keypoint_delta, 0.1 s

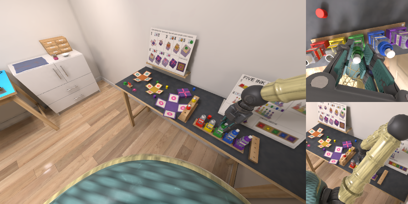R 411 512 302, 0 100 1, 41 1 -91, 23. Camera 623, 0 73 69, 100 0 0

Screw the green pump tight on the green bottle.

R500500500510500479491500521
